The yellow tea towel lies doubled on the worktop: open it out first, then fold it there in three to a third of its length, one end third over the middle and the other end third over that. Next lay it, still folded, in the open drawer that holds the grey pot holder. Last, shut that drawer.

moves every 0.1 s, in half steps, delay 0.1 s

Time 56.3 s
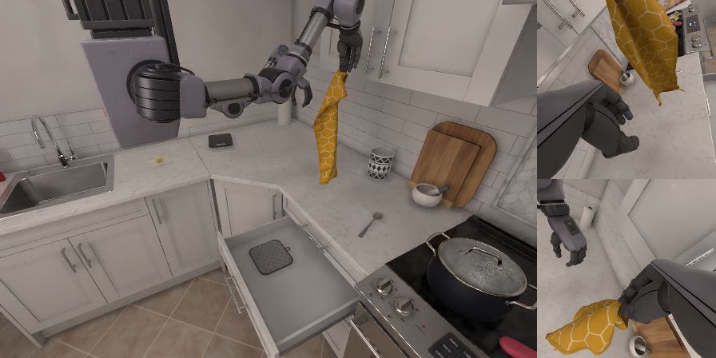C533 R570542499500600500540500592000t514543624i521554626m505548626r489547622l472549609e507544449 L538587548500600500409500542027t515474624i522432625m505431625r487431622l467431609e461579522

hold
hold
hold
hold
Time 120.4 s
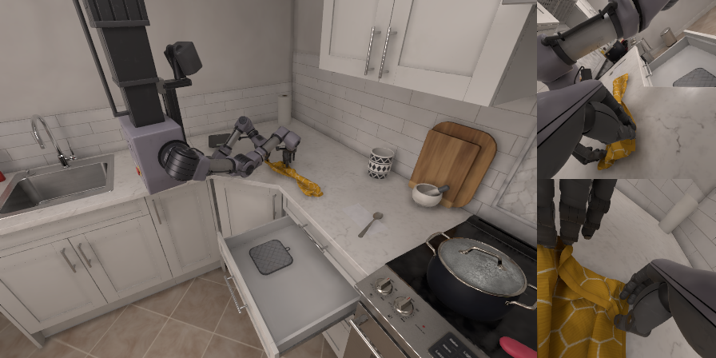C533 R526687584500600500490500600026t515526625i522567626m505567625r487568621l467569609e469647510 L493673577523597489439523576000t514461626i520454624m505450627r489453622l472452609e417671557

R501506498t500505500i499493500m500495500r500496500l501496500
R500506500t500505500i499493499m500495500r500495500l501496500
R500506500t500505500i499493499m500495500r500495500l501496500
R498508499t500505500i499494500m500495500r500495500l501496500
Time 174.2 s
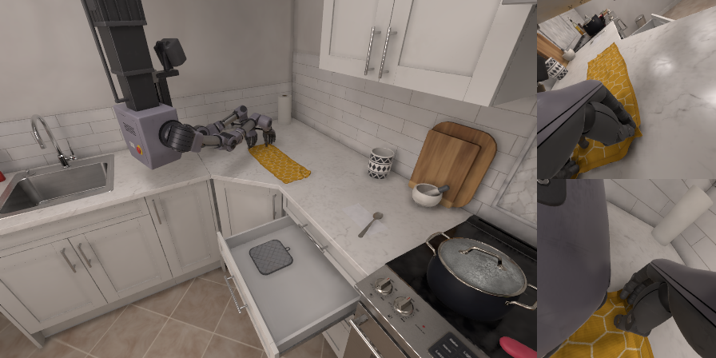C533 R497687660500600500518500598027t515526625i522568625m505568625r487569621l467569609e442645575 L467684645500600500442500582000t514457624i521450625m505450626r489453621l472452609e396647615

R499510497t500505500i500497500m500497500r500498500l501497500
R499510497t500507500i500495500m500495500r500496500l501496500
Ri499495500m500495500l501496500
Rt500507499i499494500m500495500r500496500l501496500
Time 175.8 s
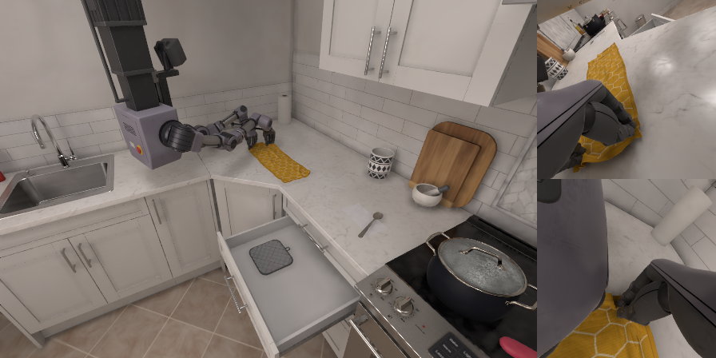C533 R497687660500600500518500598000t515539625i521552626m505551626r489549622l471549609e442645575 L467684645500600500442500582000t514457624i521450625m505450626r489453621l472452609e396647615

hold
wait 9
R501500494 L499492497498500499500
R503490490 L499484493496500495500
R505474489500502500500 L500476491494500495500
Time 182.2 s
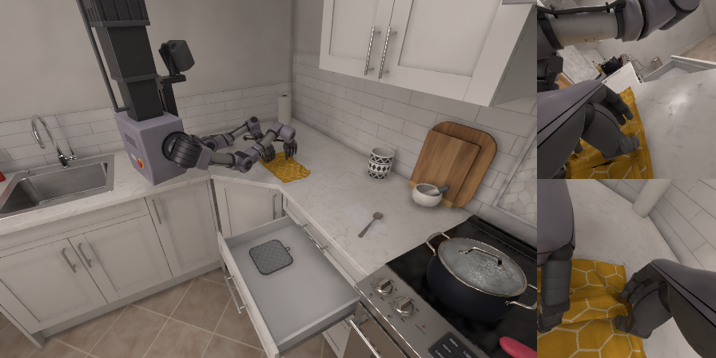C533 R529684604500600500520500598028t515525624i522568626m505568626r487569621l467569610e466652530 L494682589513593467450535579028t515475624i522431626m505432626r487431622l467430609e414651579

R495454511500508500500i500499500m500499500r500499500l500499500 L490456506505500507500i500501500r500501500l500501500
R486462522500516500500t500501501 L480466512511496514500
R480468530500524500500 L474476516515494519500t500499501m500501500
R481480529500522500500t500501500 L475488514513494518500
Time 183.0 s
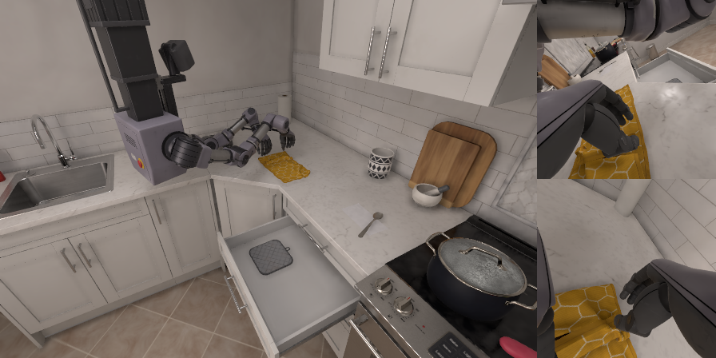C533 R525672611500600500538500593026t515526624i522567626m505568626r487568621l467568610e461648536 L488672593501598479443518580026t515474624i522432626m505433626r487432621l467431609e416650577

L500500500
R500502500 L501500503502502501500
R498510508 L503508513506508501500
R493518519498498499500r500499500 L505516525513514502500i500501500r500501500l500501500
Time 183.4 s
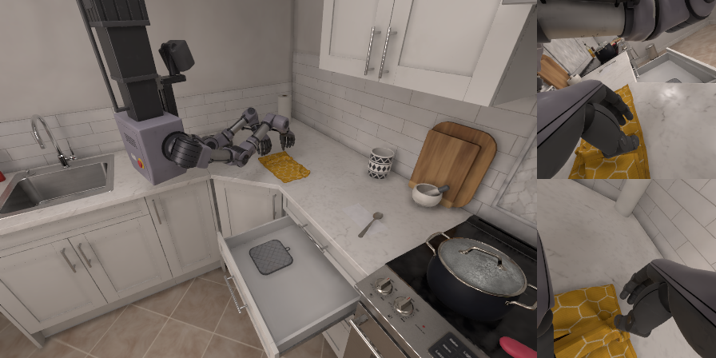C533 R524672611500600500537500593026t515526624i522567626m505568626r487568621l467568610e461648536 L488672593500598479443518580026t515474624i522432626m505433626r487432621l467431609e416649578

R490524529 L510522537517520502500
R489530530500496500500 L510526541519524503500
R493532523 L506528532518516500500
R495532515 L503530520513506497500
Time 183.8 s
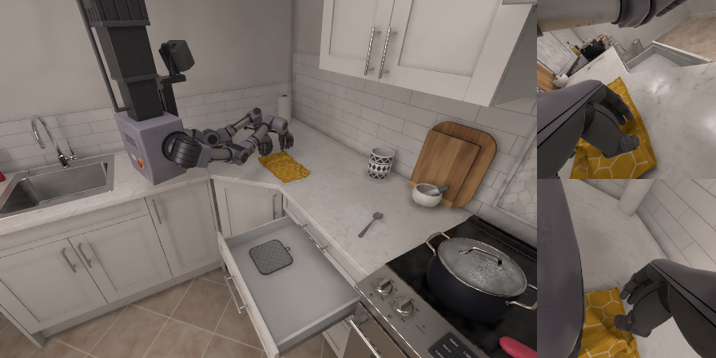C533 R523677616500600499536501593026t515526624i522567626m505567626r487567621l467568610e461646538 L490676600497599489454508589026t515474624i522433626m505433626r487433621l468432609e419639583

R496532507 L501532507507498495500
R499530502 L501528503505494494500
R501524498 L503524499505494496500
R501516498 L501518498502496496500
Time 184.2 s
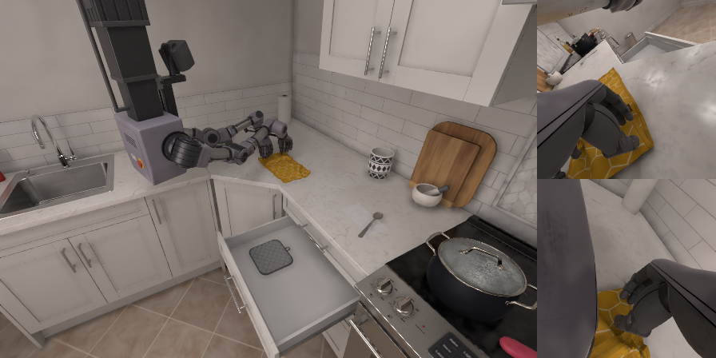C533 R522684618500600500535500594026t515526624i522567626m505567626r487567621l467568610e460646538 L490683603500600496455503589026t515474624i522433626m505433626r487433621l468432609e418642581

R500508500
L499502502501498498500
hold
hold
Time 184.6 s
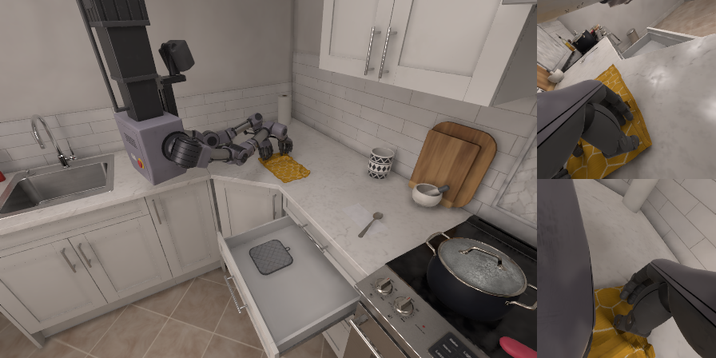C533 R522685618500600500535500594026t515526624i522567626m505567626r487567621l467568610e460647538 L490685603501600497454503588026t515474624i522433626m505433626r487433621l468432609e418644581

hold
hold
R500504500 L500502500
R500506500 L501504498
R500506500 L501506498
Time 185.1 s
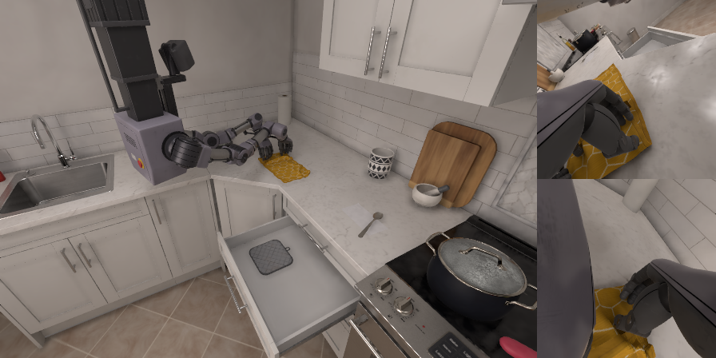C533 R522686618500600500535500594026t515526624i522567626m505567626r487567621l467568610e460647538 L490685603501600497453503588026t515474624i522433626m505433626r487433621l468432609e418644581

R500506500 L500506500
R500506500 L500508500
R500506500t500502500i500497500m500498500r500499500l500498500 L500508500t500499500i500504500m500502500r500501500l500501500
R501504498t500505500i499494500m500494500r500496500l501495500 L500506500t500495500i499507500m500506500r500505500l501504500
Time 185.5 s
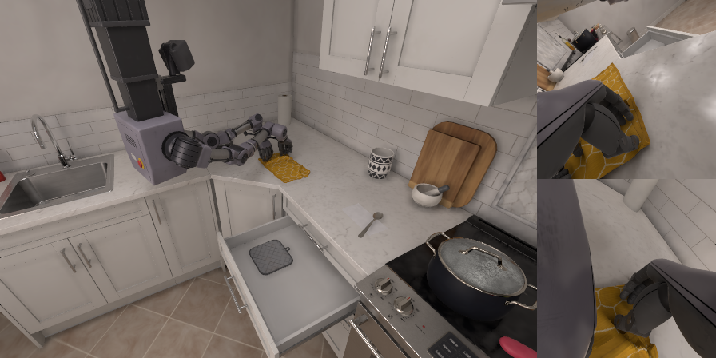C533 R522687618500600500535500594025t515527624i522567626m505567626r487567621l468568610e460647538 L490687603501600497453503588025t515473624i522434626m505433626r487433621l468432609e417644581

R501504498l501495500 L500504500i499507500
R500506500t500505500i499494500m500494500r500496500l501494500 L500506500t500496500i499507499m500506500r500505500l501504500
R498508499t500505500i499494500m500494500r500496500l501494500 Lt500496500i499507499m500506500r500505500l501504500
Rt500505500i499494500m500495500r500496500l501494500 L497506501t500496500i499506500m500505500r500505500l501504500
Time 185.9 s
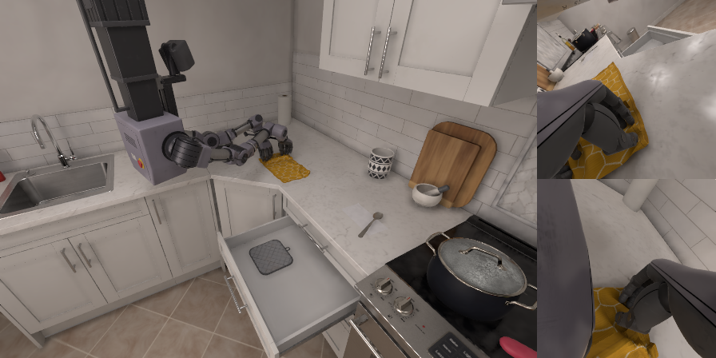C533 R522687618500600500535500594014t515531625i522560626m505560625r488562621l469562610e460647538 L491687603502600497453503588012t515469624i521443625m505440625r488439622l469437609e417644581

Rt500505500i499493500m500495500r500496500l501494500 Lt500496500i500505500m500505500r500505500l501504500
Rt500506500i499493500m500495500r500496500l501494500 Lt500495500i499506500m500505500r500505500l501504500
Rt500506500i499493499m500495500r500496500l501494500 Lt500495500i499506499m500505500r500505500l501504500
Rt500507499i499494498m500495499r500496500l501494500 Lt500494500m500505500r500505500l501504500
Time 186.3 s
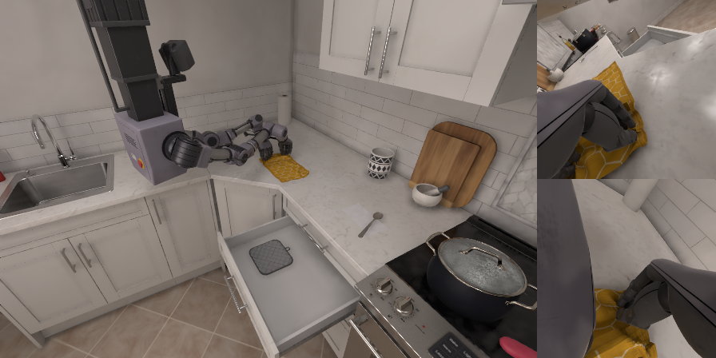C533 R522687618500600500535500594002t515536625i521552626m505553626r488557621l471554610e460647538 L491687603502600497453503588002t515465625i521449626m505446625r489445622l470442609e417644581

Rt500503499m500495500r500495500 Lt500493499i500504499m500505500r500505500l501504500
Rt500507498m500499500r500495500l501497499 L496508498t500496499i500502500m500501500r500505500l501505500
Rt501515495i499493497m500498498r501493500 L496508498t501487496i499507497m500503498l501506500
R498506499t502522492i499489496m500497497 Lt502480493i499511496m500505498
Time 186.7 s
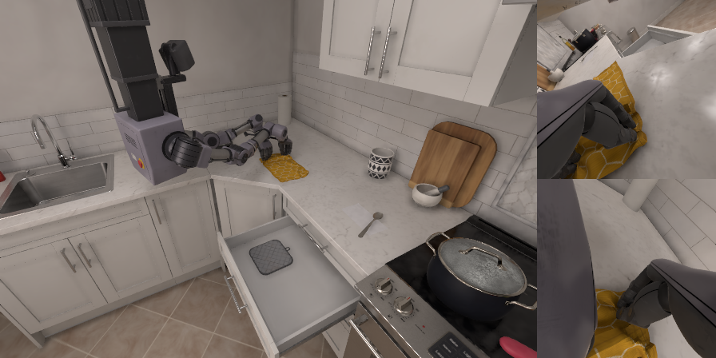C533 R522687618500600500535500594000t515537625i521551626m505550626r489551622l472548609e460647538 L491687603502600497453503588000t515464625i521450625m505448626r489451622l471448609e417644581

R498506499t503524491i499487495m500496497 L496506500t503475490i499513494m500506497r500501500
Li499512495
hold
R498508499
hold
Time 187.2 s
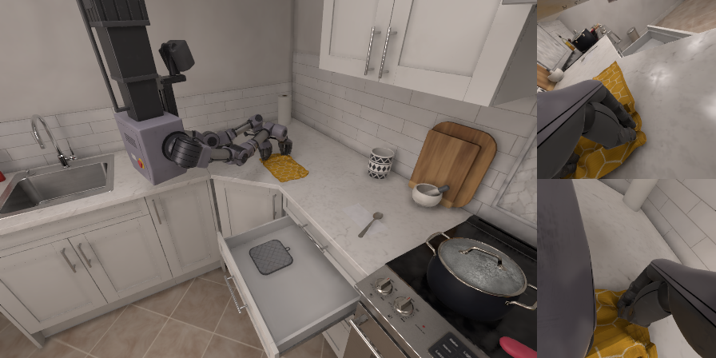C533 R522687618500600500535500594000t514539625i521551626m505551625r489547622l472548609e460647538 L491687603502600497453503588000t514463625i521450626m505448625r489453622l472451609e417644581

hold
hold
R498506499
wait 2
R500496496500498500500 L497496496497500501500
R499482493 L498482495495498502500
R502466492501496498500 L503468495492496503500
R504456493 L505458494490496502500
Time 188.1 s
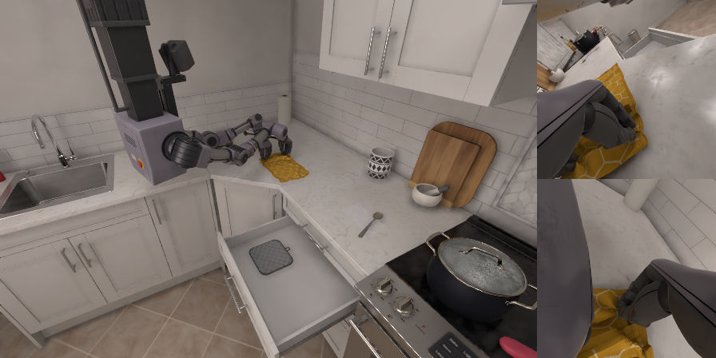C533 R522685617500600500534500594000t513540625i521551626m505551625r489547622l472548609e460647538 L490685602501600495453505588000t514462625i521450626m505448625r489453622l472451609e417644581

R505454494500496500500 L505456494490496502500i499514494
R504456493 L504456493490496502500
R504466493 L503468495493498501500
R503476495500498500500 L502478496496498500500
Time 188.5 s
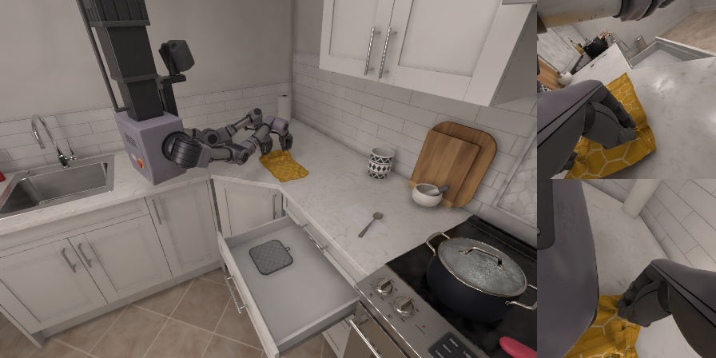C533 R523676616501600500532500595000t513540625i521551626m505551625r489547622l472548609e461646538 L492676601500599488450510586000t514462625i521450626m505449625r489453622l472451609e418641583

R501490498
hold
hold
hold
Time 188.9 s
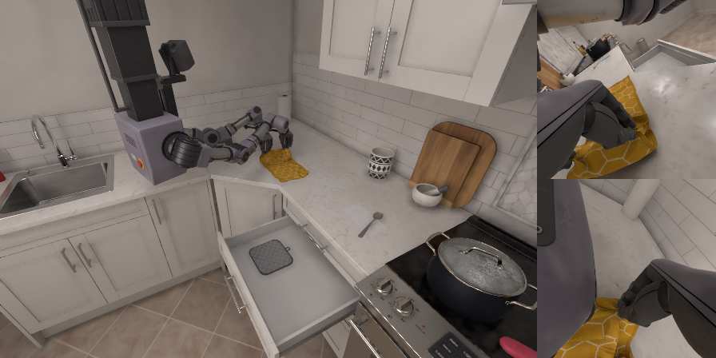C533 R523674615501600500531500595000t513540625i521551626m505551625r489547622l472548609e462645538 L492674600500599487450511586000t514462625i521450626m505449625r489453622l472451609e418640583

hold
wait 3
R503486495 L503486495496500500500
R506470488 L504470488489500499500
R511454483 L505454485486500497500
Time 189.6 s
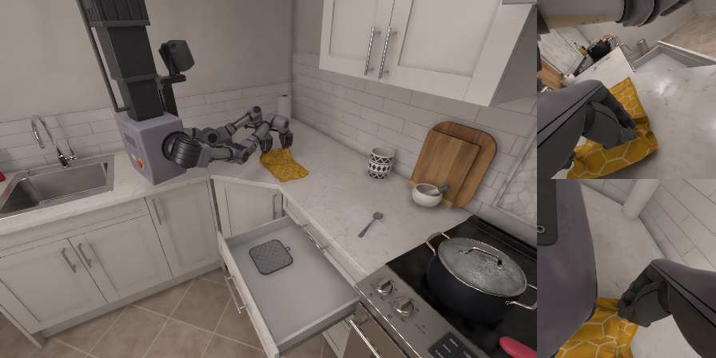C533 R524671614501600500531500595000t513540625i521551626m505551625r489547622l472548609e462645538 L492671599501599484450515585000t514462625i521450626m505449625r489453622l472451609e419639583

R512450481499502502500 L506450483486502497500
R513444480 L508446479484502496500
R515444479 L509444478485500495500
R514444478 L507444477486498488500
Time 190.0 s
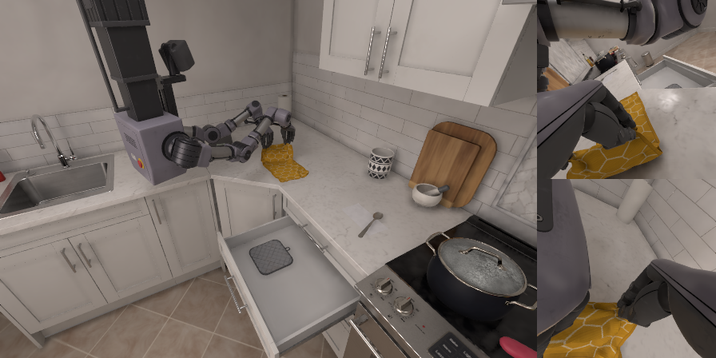C533 R526661611500600500532500595000t513540625i521551626m505551625r489547622l472548609e464642537 L494662595503597474451523584000t514462625i521449626m505449625r489453622l472451609e419636585

R512448477 L506450476488498485500
R509458482 L505462482490498488500
R508472488 L504472488493498492500
R505486496 L501486494
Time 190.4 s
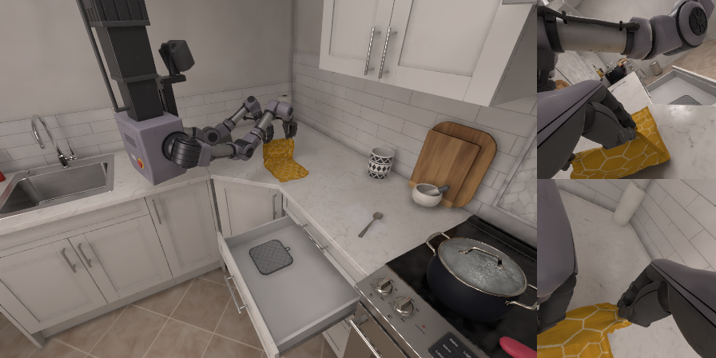C533 R529651606500600500532500595000t513540625i521551626m505551625r489547622l472548609e468639537 L495651591512594467452534581000t514462625i521449626m505448625r489453622l472451609e419639584

hold
hold
hold
hold
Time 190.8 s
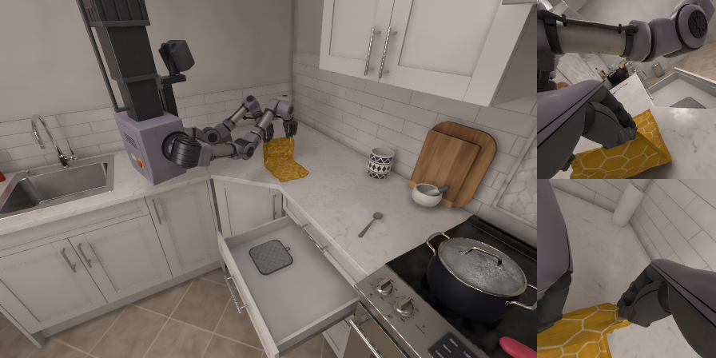C533 R529651606500600500532500595000t513539625i521551626m505551625r489547622l472548609e469638537 L495651590512593466452535580000t514462625i521449626m505448625r489453622l472451609e418639584

hold
hold
hold
hold
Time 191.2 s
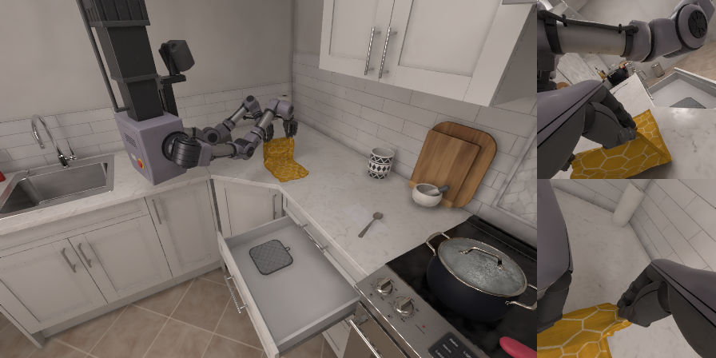C533 R529651606500600500532500595000t513539625i521551626m505551625r489547622l472548609e469638537 L495651590512593466452535580000t514462625i521449626m505448625r489453622l472451609e418639584

hold
hold
hold
hold
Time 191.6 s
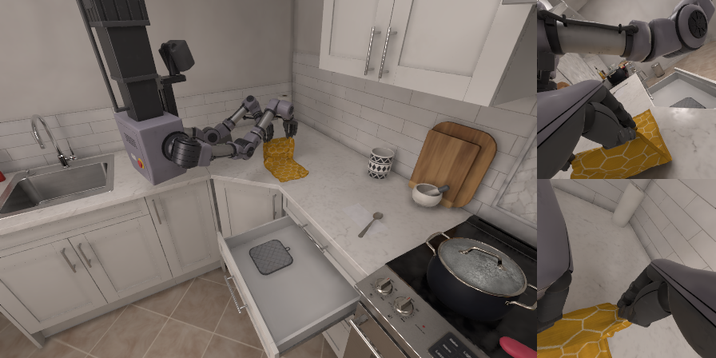C533 R529651606500600500532500595000t513539625i521551626m505551625r489547622l472548609e469638537 L495651590512593466452535580000t514462625i521449626m505448625r489453622l472451609e418639584

hold
R499502502 L499502502
R492510512 L495508511503498499500
R486520524 L488516523508494497500
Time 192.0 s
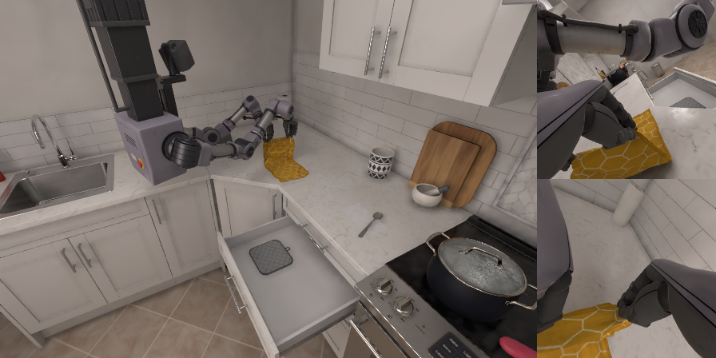C533 R529651606500600500532500595000t513539625i521551626m505551625r489547622l472548609e468638537 L495651591513593467452535580000t514462625i521449626m505448625r489453622l472451609e418639584

R478528534503500499500 L483524534511490496500
R477534540 L480532539512490499500
R478542538 L481538537514496507500
R481544537 L485544535514502516500
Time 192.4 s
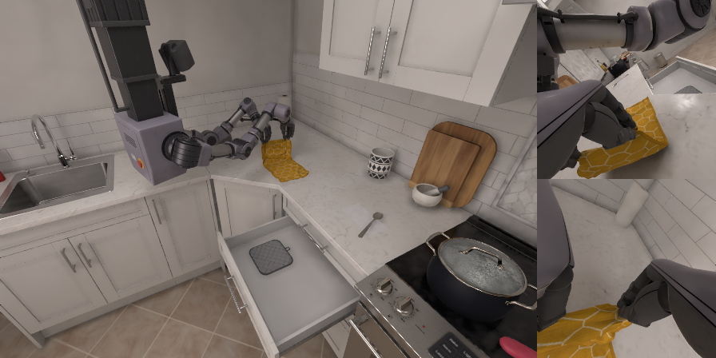C533 R524657614500600501532499595000t513540625i521551626m505551625r489547622l472548609e465639539 L492657598515596475447530580000t514462625i521449626m505448625r489453622l472451609e416644584

R483548534 L487550534515506523500
R483548534 L486552531515508523500
R485550530 L488550528515508519500
R486550527 L490550524515506514500
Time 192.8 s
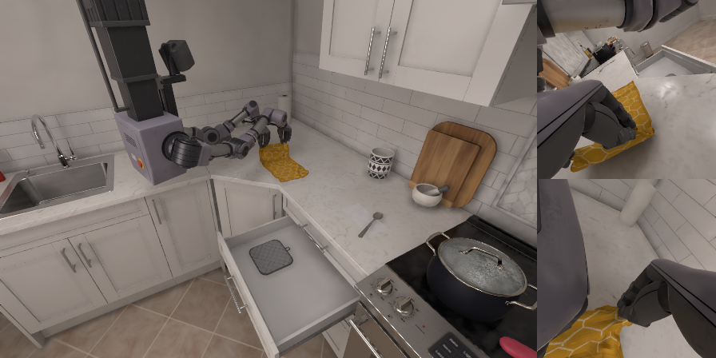C533 R521667621500600501532499595000t513540625i521551626m505551625r489547622l472548609e462639541 L488667605499599485448513584000t514462625i521449626m505449625r489453622l472451609e417639587

R487546520504500497500 L490548520512504506500
R490544515505500498500 L491544513513502497500
R491548513507500499500 L489546512513500493500
R494544512507500499500 L492544512513498493500
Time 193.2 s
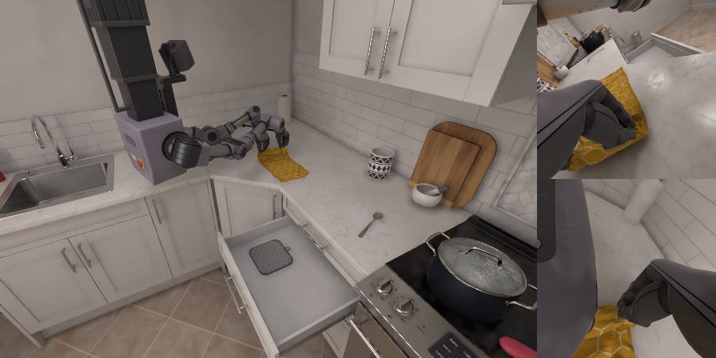C533 R518677625501600503532497595000t513540625i521551626m505551625r489547622l472548609e459640541 L486677609496600494450504586000t514462625i521449626m505449625r489453622l472451609e417639587

R495536511505500498500 L494536512510498494500
R495524509 L496524507506500496500
R497512505 L498512504
hold
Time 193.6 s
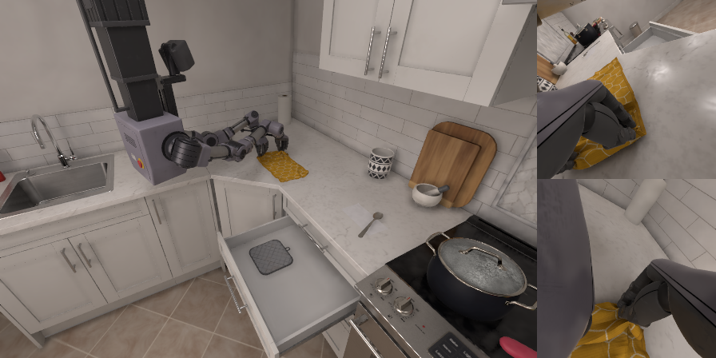C533 R517684627502600506532494595000t513540625i521550626m505551625r489547622l472548609e458643541 L485684612500600500449500586000t514462625i521449626m505449625r489453622l472451609e415646584

hold
hold
R499504502 L499504502
R498506504 L498506504501500498500
hold
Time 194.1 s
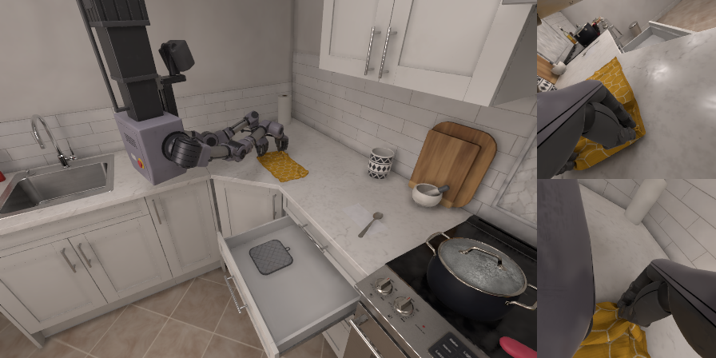C533 R517685628502600506532494595000t513540625i521550626m505551625r489547622l472548609e458643541 L485684612500600500449500586000t514462625i521449626m505449625r489453622l472451609e415646585

Ri499488495 Lt503478491i499514494
Rt503513495i500495498m500501499r499506501l499506501 Lt502486495i500506498m500500499r500495500l499495501
Rt502496499i501509500m500511501r499514501l497513501 Lt501502498i501491500m500489500r499487501l497487501
Rt502485500i502517501m500516501r498521500l495522501 Lt501513499i501487499m500482500r498479500l495478501
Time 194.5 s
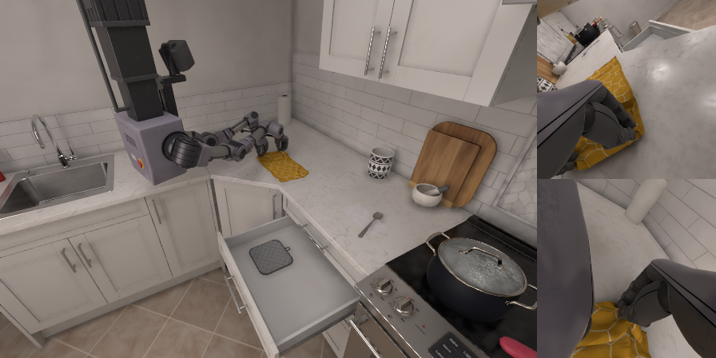C533 R517685628502600506532494595000t513540624i521552626m505553625r489550622l471552609e458643541 L485685612501600500449500586000t514462624i521449626m505447625r489450622l471448610e414647584

Rt502482500i502518500m500514500r499514500l497515500 Lt501517500i502481499m500484500r499485500l497486500
Ri501512499m500509500r499509499l499506499 Lt500513501r499492499l499494499
Rt500495500r500505500l499503499 Lt500505500i501493500m500497500r500496500l499497499
Lt500501500r500497500
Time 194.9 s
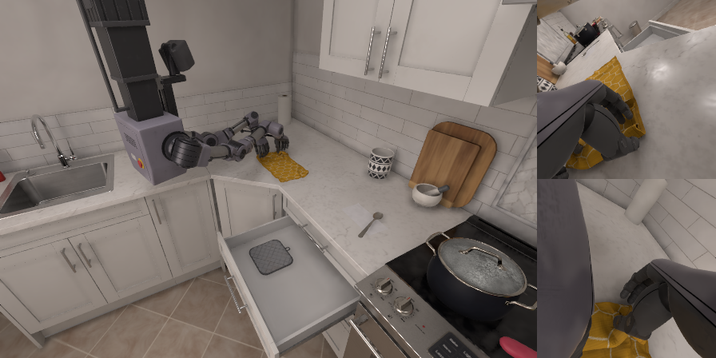C533 R517685628502600506532494595032t515523624i523570625m505570625r487569622l467569609e458643541 L485685612501600500449500586033t515477624i523429625m505429625r487431622l467431610e414647584

R500498500 L500498500
R500482500 L500482500500496500500
R501464498t500501500r500499500 L501466498500492500500t500499500m500501500
R503454495t500503500m500499500r500497500l501497500 L499456493497488496500t500497500
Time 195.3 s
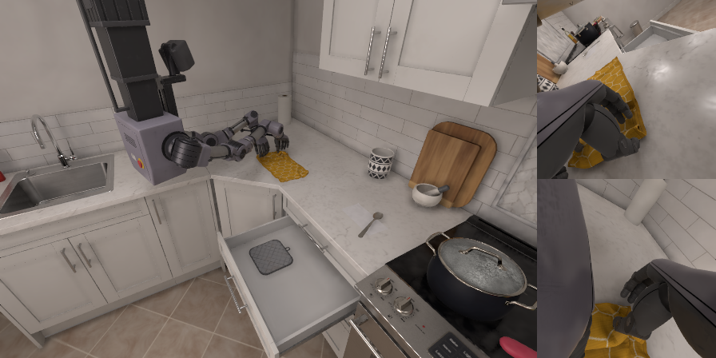C533 R517681628502600506532494595032t515523624i523571625m505570625r487571622l467571609e458642541 L485681612501600500447500585032t515477624i523429625m505430625r487430622l467429609e415647584

R505456487497502501500t500508499i500498500m500498500r500495500l501495500 L497456483495486493500t501492499i500503500m500501500r500502500l500502500
R509464473495506502500t500502500r500499500l500499500 L494464468489482486500t500499500i500502500m500502500
R513474466492508503500t500502500i500499500r500498500l500498500 L493476456487480482500t500499500i500501500m500501500r500502500l501502500
R512484468492506503500t500507498i500497499m500497499r500501500l500501500 L492484458487482482500t500494499i500503500m500503500
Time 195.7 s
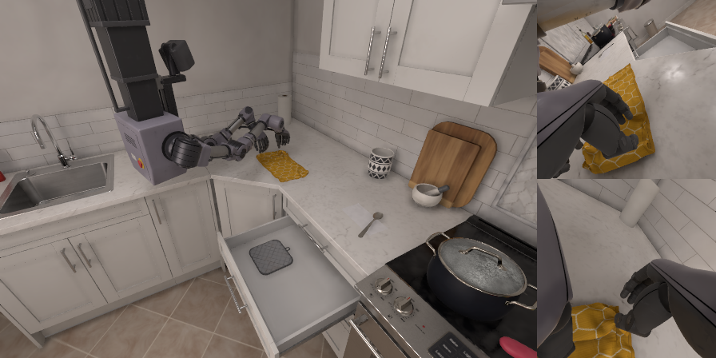C533 R519674624501600504535496594026t515528624i522569625m505568625r487567622l468568609e458642541 L484674607508600496439509578026t515473624i522431625m505431625r487431622l467430609e413652581

R509490478495504502500t500499500i500498500m500499500 L495490470491488487500t500502500i500499500m500499500
R507494490t500501500i500499500m500499500 L497494487t500496500i500503500m500502500
R502498496t500495502i500500501m500501501 Lt500504501i500500501m500500501
Rt500497501m500501500 L500500500498500499500m500501500
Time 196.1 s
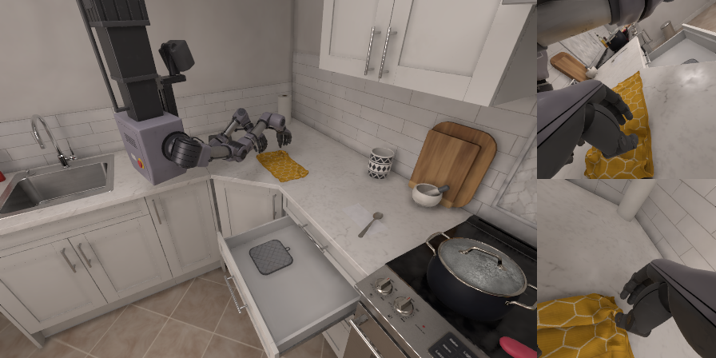C533 R520672620500600501537499593023t515529624i522567625m505567625r487568622l467568609e459643540 L483672602517598492434517573023t515470624i522433625m505433625r487432622l467431609e410660575

R500500500 Li500499500
hold
hold
hold
B499498496
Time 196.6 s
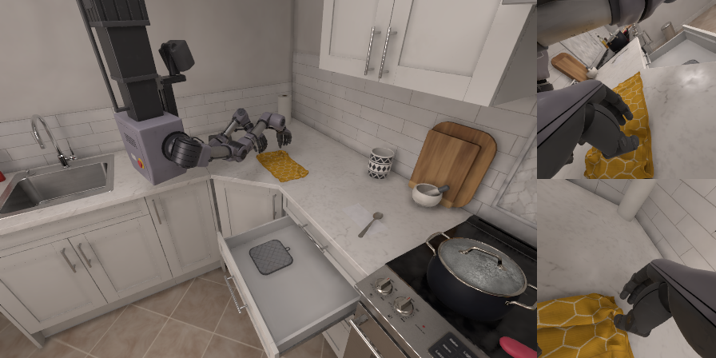C533 R520672620500600501537499593026t515526625i522567625m505568625r487568622l467569609e459643540 L484672602517598491434518573026t515474624i522432625m505433625r487432622l467431609e410660575

B498492488
B496487482
B497489485
hold
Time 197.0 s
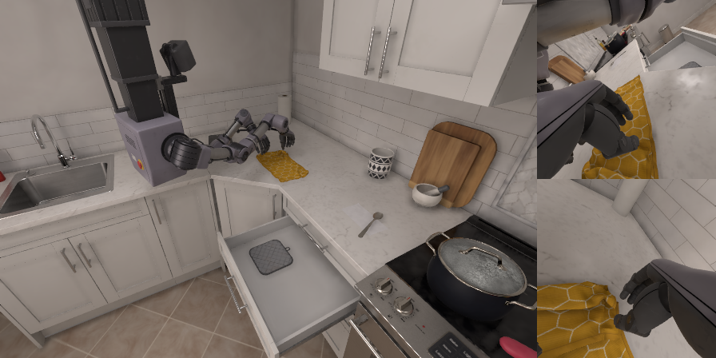C533 R526672611500600500540499592026t515526625i522567625m505568625r487568622l467569609e461643536 L489672595517598490437518575026t515474624i522432625m505433625r487432622l467431609e413660572

hold
hold
hold
hold
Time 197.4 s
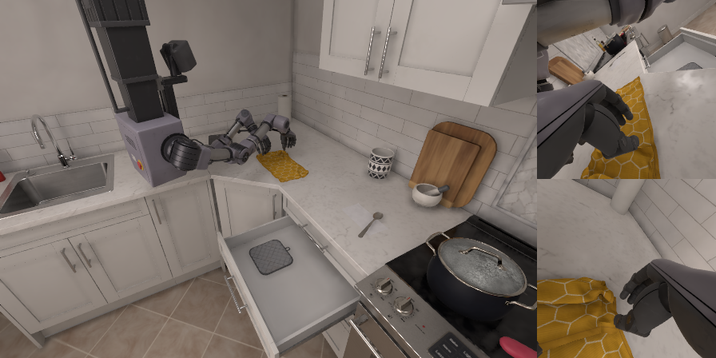C533 R526672611500600501541499591026t515526625i522567625m505568625r487568622l467569609e462643533 L489672594517598490437518575026t515474624i522432625m505433625r487432622l467431609e414660570

hold
R499502502m500499500r500499500l500499500 L501502503r500501500
R497512501500498500500 L503512515504500506500t500498500i500502500l500501500
R496526500t500501500i500499500m500499500r500498500l500499500 L505526530508502515500t500494499i500504499m500501500r500502500l500502500
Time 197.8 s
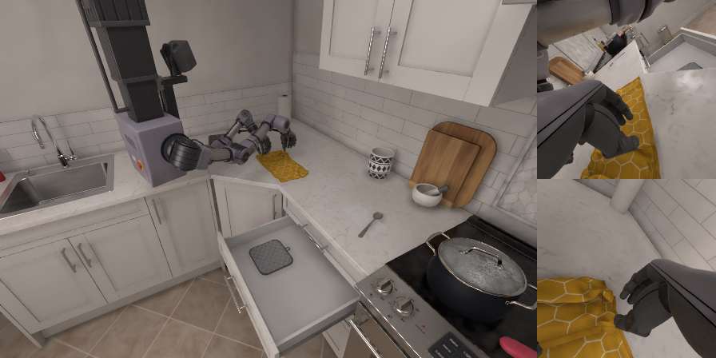C533 R526672611500600501541499591026t515526625i522567625m505567625r487568622l468568609e462643533 L489672594516598490437518576026t515474624i522432625m505433625r487432622l467431609e414660570

R495538502500496500500t500504499i500498499l500499500 L509534540512502520500t500501500i500501500m500499500r500501500
R494544504500496500500t500501500i500499500m500499500 L510542543513502522500t500496500i500502500m500501500
R496542503 L507542530510502516500t500502500i500499500
R497538501500498500500 L504540518507500508500t500501500
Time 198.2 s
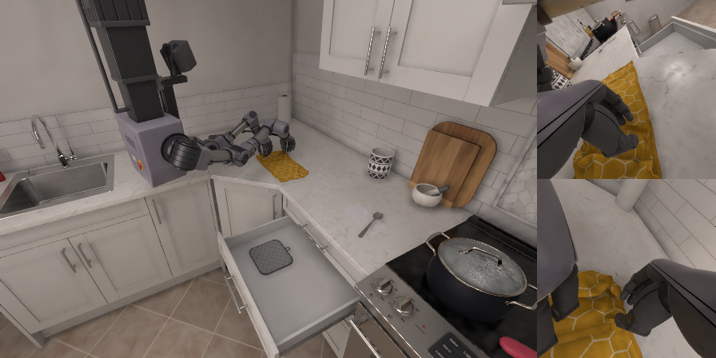C533 R525680611500600500538500592023t515528624i522566625m505566625r488566622l468567609e461645533 L490680603502600498437503577021t515471624i522435625m505433625r488434622l468433609e417654575

R498532499 L501532507504500502500i500499500
R499524497 L499522502
R500512500 L500510500
hold
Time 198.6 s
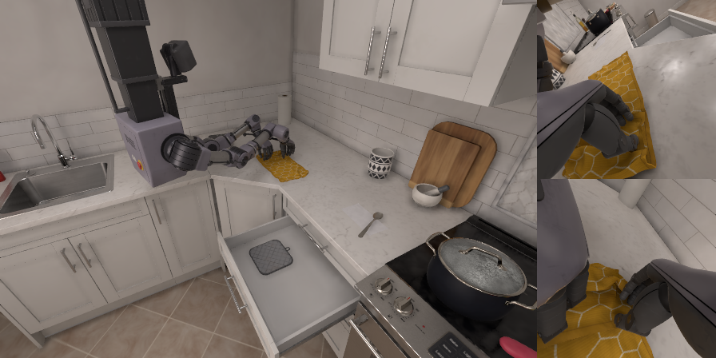C533 R525686611500600500538500593024t515528624i522566625m505566625r488566622l468567609e461647532 L491686604500600500437500577023t515472624i522434625m505434625r488434622l468433609e417653576

hold
hold
R500500500 L500502500
R500502500 L500504500
R500506500 L500506500
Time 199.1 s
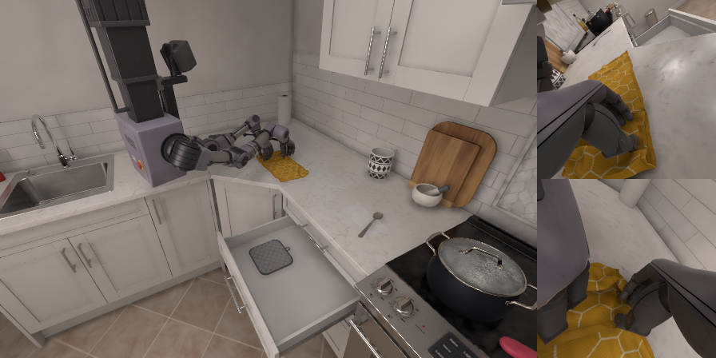C533 R525686611500600500538500593024t515528624i522566625m505566625r488566622l468567609e461647532 L491686604500600500437500577023t515472624i522434625m505434625r488434622l468433609e417653576

R500508500 L500506500
R500508500 L500506500
R500506500 L500506500t500498500i500501500r500503500l501503500
R500506500t500504500i500496500m500497500r500496500l501497500 L500508500t501492498i500504499m500502499r500505500l501505500
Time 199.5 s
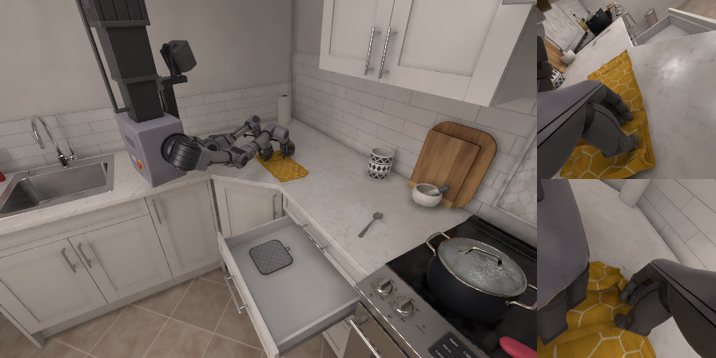C533 R525687611500600500538499593024t515527624i522566625m505566625r488566622l468567609e461647532 L491687604500600500437500577023t515472624i522434625m505434625r488434622l468433609e417653576

R497508501t500505500i500495500m500496500r501494500l501496500 L499508502t501485496i499507498m500504499
Rt500505500i499495500m500496500r501494500l501496500 L499508502t501483495i499509498m500505499r500503500
R495508502t500505500i499494500m500495500r501494500l501496500 L498506504r500502500l500502500
R493508501t500505500i499494500m500495500r501494500l501496500 Lt501493498i500505499m500503500r500503500l501502500
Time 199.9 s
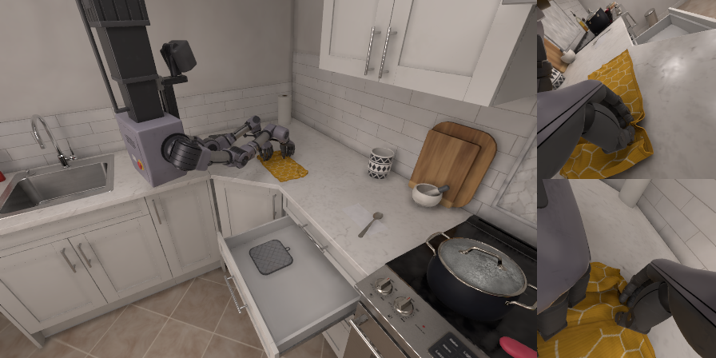C533 R525687611500600500538500593016t515531625i522561626m505561625r488560622l469563609e461647532 L491688605500600500437500577002t516457620i521442623m505439624r488439622l469438609e417653576

R493506501t500506499i499494499m500495500r501494499l501495500 L498506504t501495499i500505499m500503500r500503500l501503500
R493508501t500506499i499494499m500495500r501494499l501495500 L498506504t501494498r500503500
Rt500506500i499495500m500495500r501494500l501495500 Lt501493498i499506499m500503500l501503500
R496506500i500496500m500495500l501495500 L498506504i499507498r500502500
